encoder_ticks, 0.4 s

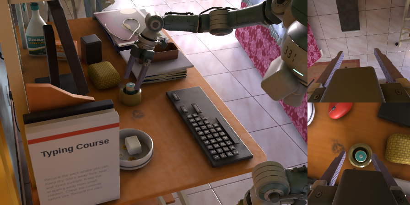R joints 35 49 -16 58 58 -74 -27, 425 -432 92, 35 7 -93, 20 -98 0, 68. L joints 59 46 -58 75 68 -92 22, 397 295 121, 0 0 -100, 0 -100 0, 80. Torso joints 561. Camera 775 641 870, -30 -73 -61, -94 34 5
2449,2603,1867,2709,2704,1212,1744,68,2723,2573,1385,2897,2819,998,2300,80,561

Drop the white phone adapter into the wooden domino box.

2472,2541,1788,2880,2616,1153,2010,68,2724,2573,1385,2897,2819,996,2300,80,560
